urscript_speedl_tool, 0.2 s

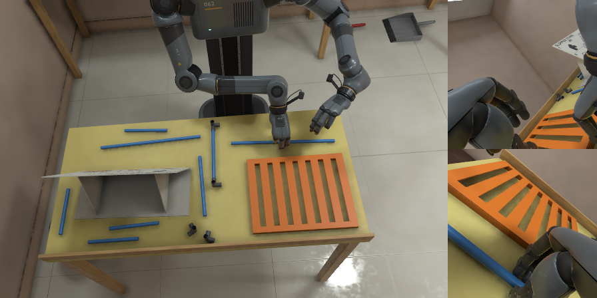R 149 1255 756, 2 100 0, 4 0 -100, 13, tips 16 28 124, 24 58 125, 6 57 125, -13 42 56. L 258 1122 727, -41 77 -49, 49 64 59, 32, tips 17 -22 124, 26 -71 125, 6 -70 125, -13 -40 67. Base. Camera 2051, -5 86 50, 100 6 0

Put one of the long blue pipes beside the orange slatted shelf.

speedl(in_tool([0.000, 0.000, 0.000, 0.00, 0.00, 0.00]), a=5) # right
rq_move(155) # right
set_thumb([0.005, -0.039, -0.003]) # right
set_index([0.003, 0.040, 0.000]) # right
set_middle([0.000, 0.042, 0.000]) # right
set_ring([0.000, -0.003, 0.013]) # right
speedl(in_tool([0.000, 0.000, 0.000, 0.00, 0.00, 0.00]), a=5) # left
rq_move(171) # left
set_thumb([0.000, 0.000, 0.000]) # left
set_index([0.000, 0.000, 0.000]) # left
set_middle([0.000, 0.000, 0.000]) # left
set_ring([0.000, 0.000, 0.000]) # left
set_base([0.000, 0.000, 0.00])
